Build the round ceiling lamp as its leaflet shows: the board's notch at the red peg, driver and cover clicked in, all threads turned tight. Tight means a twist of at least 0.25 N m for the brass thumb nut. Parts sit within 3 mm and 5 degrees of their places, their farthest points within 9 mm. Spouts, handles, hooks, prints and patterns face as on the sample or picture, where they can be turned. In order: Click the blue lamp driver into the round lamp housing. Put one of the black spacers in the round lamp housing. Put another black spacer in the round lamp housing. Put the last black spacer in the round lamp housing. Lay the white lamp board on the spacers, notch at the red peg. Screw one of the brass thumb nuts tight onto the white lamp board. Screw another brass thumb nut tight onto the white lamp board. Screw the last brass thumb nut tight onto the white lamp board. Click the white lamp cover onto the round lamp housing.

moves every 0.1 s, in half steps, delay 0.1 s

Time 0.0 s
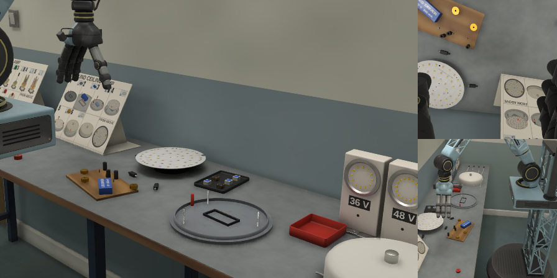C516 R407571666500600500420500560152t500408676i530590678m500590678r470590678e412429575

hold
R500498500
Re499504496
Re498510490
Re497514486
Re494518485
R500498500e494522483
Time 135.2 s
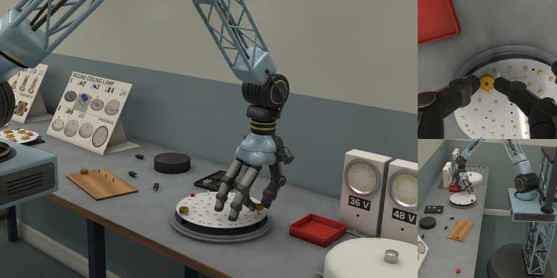C516 R534625556499600501415500447018t500478676i530595676m500519678r470595676e473471506

R500512500e512512489
R500514498e512514489
R500510500e506510492
Re501504498
hold
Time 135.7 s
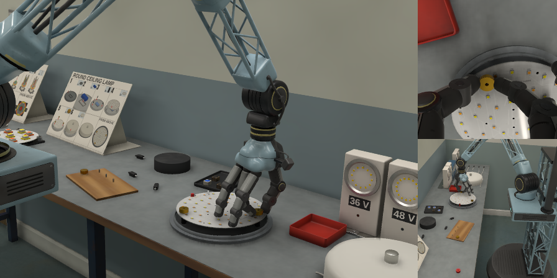C516 R534628556499600501415500447018t500478676i530595676m500519678r470595676e475474504

hold
R498502500500542500500t500509497i500501499m500485494r500502499
R498502500500584500500t500512496m500481492r500501500
R498500500500600500500
R498500500500600500500i500499500m500482493r500499500
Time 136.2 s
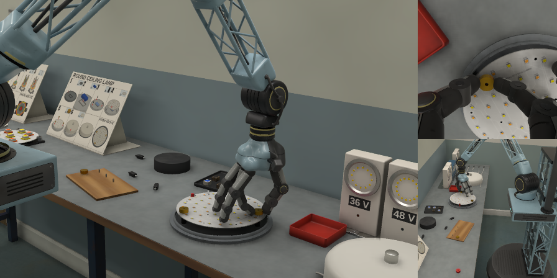C516 R534628556500600501401500484017t500478676i530596676m500518677r470596676e473472508

R499500502498602500500
R499500502498602500500
R500500500498604500500
R500500500500606500500
R500500502500606500500e486494559
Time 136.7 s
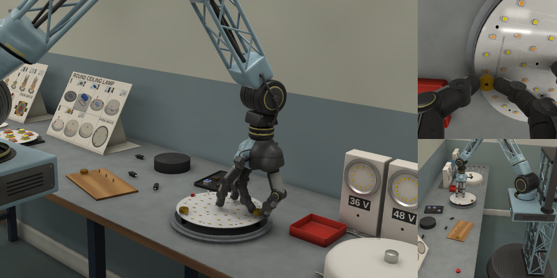C516 R534628556500600500430500572017t500478676i530594676m500518677r470595676e469468522

R500500500500608502500
R500500500500610502500
R500500500500610500500
R500500500500610500500
R500500500500610500500
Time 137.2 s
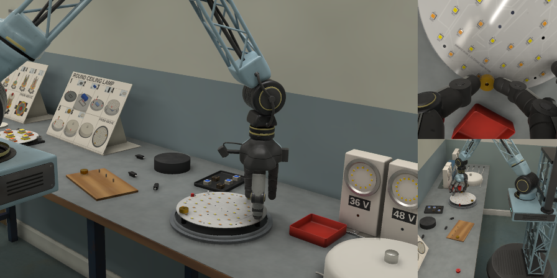C516 R534628556500600500525500597017t500478676i530594676m500518678r470595676e465467536

R500500500500608500500
R500500500500606500500
R500500500500606500500
R500500500500606500500e484512558
R500500500500606500500
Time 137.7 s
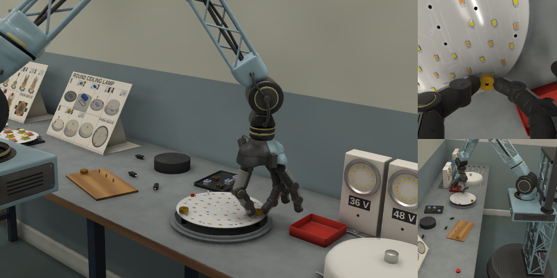C516 R534628556500600500595500530017t500478676i530594676m500518678r470595676e461468550

R500500500500604500500
R500500498500604500500
R500502498500602500500
R500502498500600500500
R500500498500600500500
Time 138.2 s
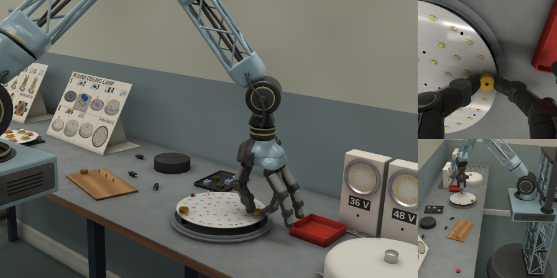C516 R534628556500600500579500438017t500478676i530594676m500518678r470595676e457472564

R500500498500600500500
R500500498500598500500e484526553
R500502498500598500500
R500502498500596500500
R498500499500596500500
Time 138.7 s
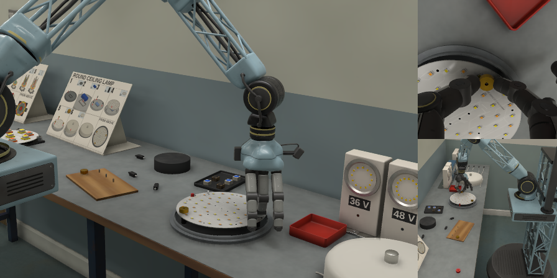C516 R534628556500600500498500400017t500478676i530594676m500518678r470595676e454478577

R498500499500596500500
R500502498500594500500
R500502498500592500500
R498502499500592500500e489536546
R498500499500592500500
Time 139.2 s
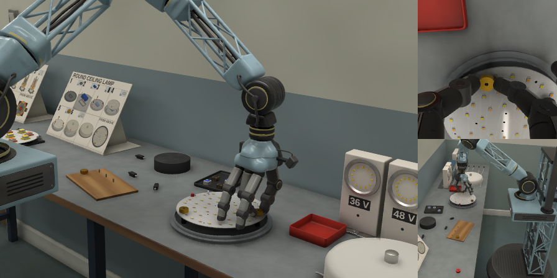C516 R534628556501600500421501438017t500478676i530594676m500518678r470595676e450485588

R498502500500578502500
R500502498500542502500
hold
hold
R498500500t500510497m500485494
R498498500t500504499m500493498
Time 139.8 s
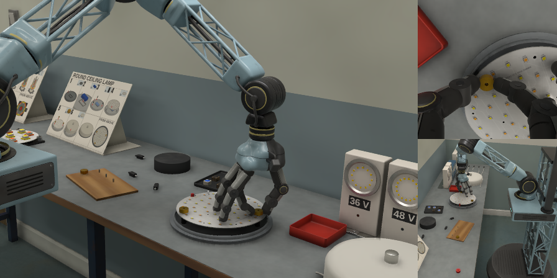C516 R534628556500600500402500479017t500478676i530594676m500518678r470595676e449491595

R498494500500484500500t500499500m500501500
R498492500500466500500
R500492500500440500500m500501500
R500496500500420500500t500500499m500501500e507474469
R502500500500410500500t500498500i500502499m500503500r500502499
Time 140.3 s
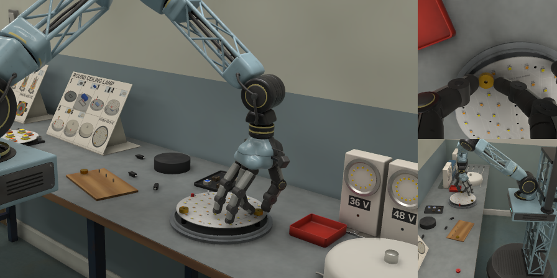C516 R533627556500600500415500448020t500476676i530594676m500519678r470595676e449487592

R502500500500408498500t500494500i500509496m500506500r500508496
R500498500500406498500t500496500i500516492r500515492
R500498500500406500500i500517490r500517490
R502500500500406500500i500516489r500515490
R502500500500404500500i500514490r500512492
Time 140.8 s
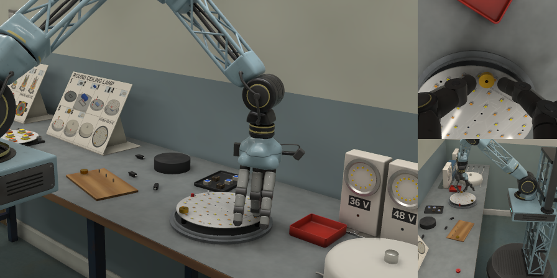C516 R534627556500600500485500401030t500472676i530611667m500525678r470611667e452479581

R500498500500404500500r500509494
R500498502500404498500i500506495r500507495
R502498501500402498500r500504497
R502498501500402500500i500502498e513484460
R502500501500400500500r500501499
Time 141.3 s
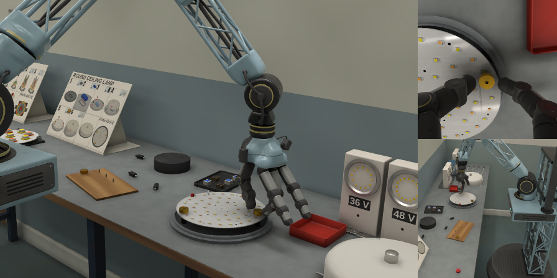C516 R534627556501600500569500428030t500472676i530624658m500525678r470624658e455473568

R500502502500396500500
R500498500500396500500r500502498
R500498500500396500500
R499500502500396500500
R499500502500396500500
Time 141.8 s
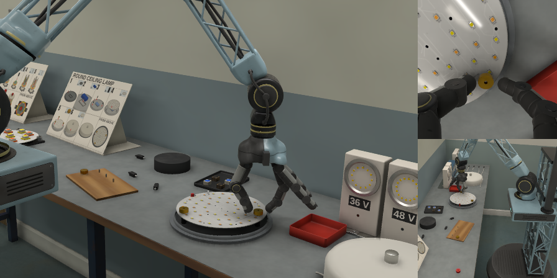C516 R534627557500600500597500526030t500472676i530624657m500525678r470623659e460468553

R498500500500396500500
R498500500500396500500r500503497
R498500500500396500500
R498498500500394498500
R498498500500392498500
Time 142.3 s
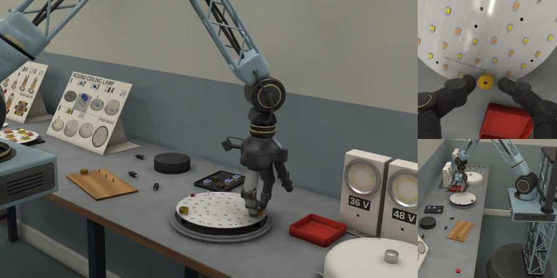C516 R534627557500600500541500591030t500472676i530624657m500525678r470623659e463467542

R500500500500392500500
R500500500498392500500
R500500500500392500500
R498500500500394500500
R498500499500396500500e514506455
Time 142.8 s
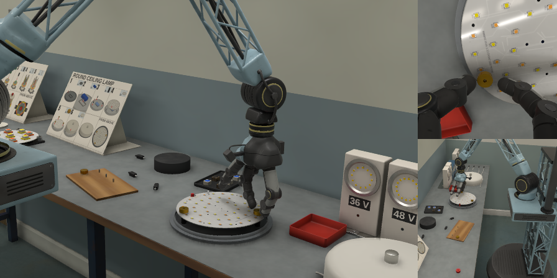C516 R534627557500600500444500583030t500472676i530624657m500525678r470622659e467467528

R498500499500396500500
R498500499500396500500
R499502496500398500500
R500502498500398500500
R500500500500398500500
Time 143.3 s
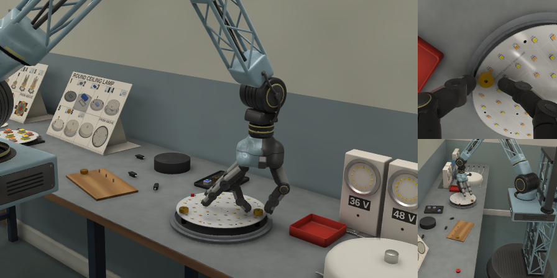C516 R533627557500600500400500500030t500472676i530624657m500525678r470622659e471469515

R500500498500406500500
R502500500500442500500
R500498500500480500500
hold
hold
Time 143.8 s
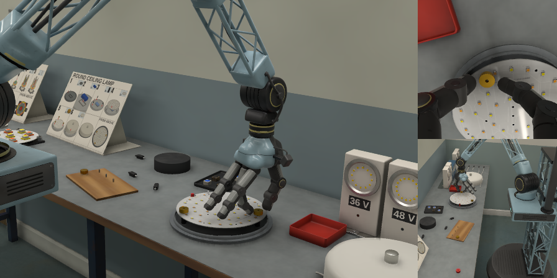C516 R533627557500600500415500447030t500472676i530624657m500525678r470622659e473472506

R500506498t500502500m500499500r500502498
R498512499t500506500m500496500
Re505506495
Rt500506500m500496500
Rt500500499m500496500
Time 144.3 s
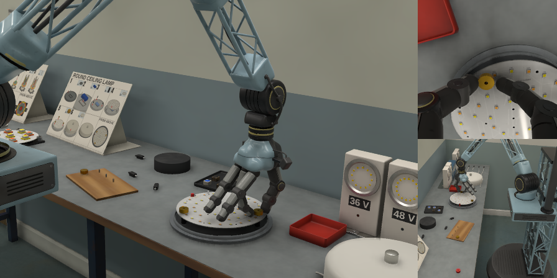C516 R533628556500600500415500447023t500476676i530624657m500522678r470621660e474473505

Rt500500499m500496500
Rt500502499m500499500
R498500500500506500500t500508498i500498502m500494498r500502498
R500500500500530500500t500511497i500493506m500489496r500498502e501500504
R498500500500554500500t500513496m500486494r500494505
